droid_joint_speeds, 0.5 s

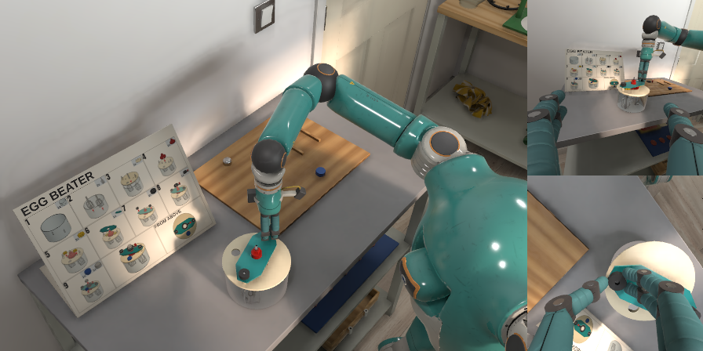R joints 103 72 -72 110 -78 91 153, 453 -204 143, 0 0 -100, 2 100 0, 19, tips 0 -18 146, 12 18 147, -12 19 147. L joints 24 41 18 117 -69 66 -135, 454 196 197, 36 -93 -7, -93 -37 0, 126, tips 0 75 145, 12 -74 147, -12 -74 147. Torso joints 448. Base. Camera 574 609 1170, -9 -69 -72, -99 14 0

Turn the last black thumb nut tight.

[-0.08, -0.03, 0.10, -0.03, -0.03, 0.04, -1.98, 0.76, 0.000, -0.011, 0.000, 0.000, 0.010, -0.002, 0.000, 0.007, 0.000, 0.00, 0.00, 0.00, 0.00, 0.00, 0.00, 0.00, 0.00, 0.000, 0.000, 0.000, 0.000, 0.000, 0.000, 0.000, 0.000, 0.000, 0.001, 0.000, 0.000, 0.000]
